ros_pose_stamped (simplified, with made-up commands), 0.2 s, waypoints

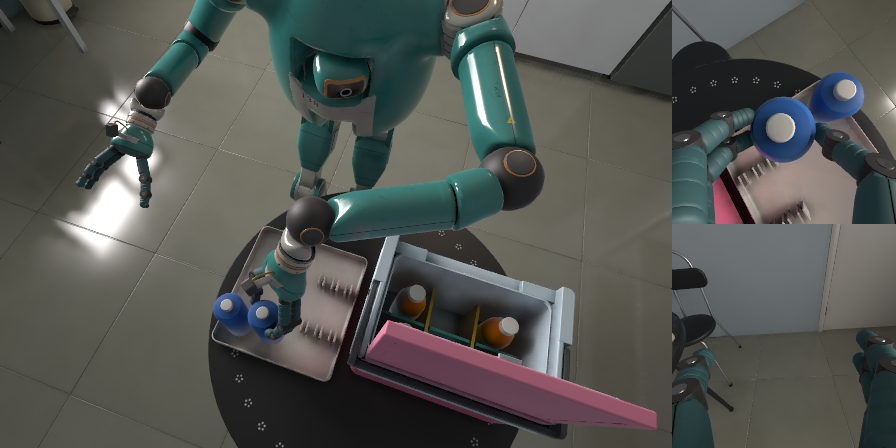R 466 -387 870, 94 -1 -35, -1 -100 -1, 126, tips 0 -75 146, 12 74 147, -12 74 147. L 619 36 912, 45 -23 -86, -58 -81 -9, 51, tips 0 34 145, 12 -34 146, -12 -33 146. Base. Camera 754 187 1619, -44 -11 -89, -31 95 3
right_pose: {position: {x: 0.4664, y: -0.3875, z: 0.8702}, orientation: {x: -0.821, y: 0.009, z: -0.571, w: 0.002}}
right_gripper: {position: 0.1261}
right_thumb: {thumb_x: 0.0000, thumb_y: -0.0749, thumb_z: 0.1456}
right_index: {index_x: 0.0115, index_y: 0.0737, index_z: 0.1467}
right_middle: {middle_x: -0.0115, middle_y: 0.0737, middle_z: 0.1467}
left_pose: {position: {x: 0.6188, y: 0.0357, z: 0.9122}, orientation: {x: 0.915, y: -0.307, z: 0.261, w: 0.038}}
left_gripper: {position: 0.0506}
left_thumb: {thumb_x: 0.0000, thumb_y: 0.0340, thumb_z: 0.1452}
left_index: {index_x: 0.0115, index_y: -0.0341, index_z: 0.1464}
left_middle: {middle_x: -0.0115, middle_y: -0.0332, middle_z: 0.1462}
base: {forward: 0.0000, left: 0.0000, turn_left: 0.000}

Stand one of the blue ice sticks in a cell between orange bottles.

right_pose: {position: {x: 0.4663, y: -0.3874, z: 0.8702}, orientation: {x: -0.821, y: 0.009, z: -0.571, w: 0.002}}
right_index: {index_x: 0.0115, index_y: 0.0736, index_z: 0.1468}
right_middle: {middle_x: -0.0115, middle_y: 0.0736, middle_z: 0.1468}
left_pose: {position: {x: 0.6089, y: 0.0444, z: 0.9671}, orientation: {x: 0.918, y: -0.295, z: 0.261, w: 0.035}}
left_gripper: {position: 0.0356}
left_thumb: {thumb_x: 0.0000, thumb_y: 0.0112, thumb_z: 0.1392}
left_index: {index_x: 0.0115, index_y: -0.0157, index_z: 0.1424}
left_middle: {middle_x: -0.0115, middle_y: -0.0159, middle_z: 0.1422}
base: {forward: -0.0001, left: 0.0000, turn_left: 0.000}
